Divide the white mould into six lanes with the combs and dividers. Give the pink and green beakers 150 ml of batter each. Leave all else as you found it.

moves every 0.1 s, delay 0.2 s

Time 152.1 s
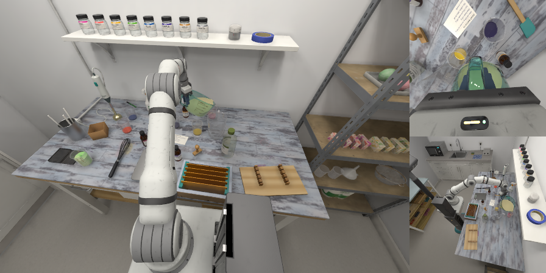C547 R473636450508600506443500582023e468557355 E416547

hold
hold
hold
hold
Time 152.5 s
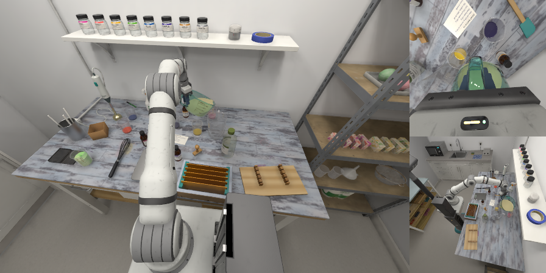C547 R473635450508600506443500582023e468557355 E416547

hold
hold
hold
hold
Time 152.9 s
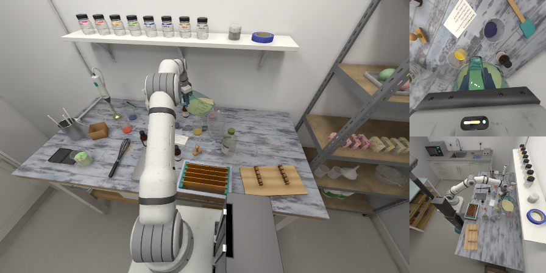C547 R473635450508600506443500582023e468557355 E416547

hold
hold
hold
hold
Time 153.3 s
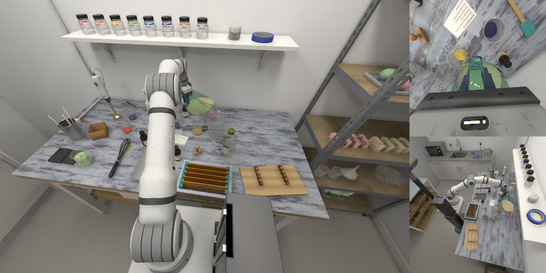C547 R473635450508600506443500582023e468557355 E416547

hold
R501493500502500497500
R501492500
R502492501502501497500
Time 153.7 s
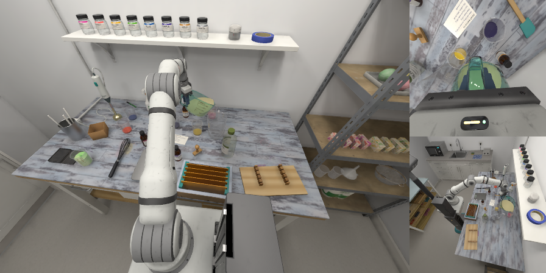C547 R473635450508600506443500582023e469557355 E416547

R501493500
hold
hold
R501494500
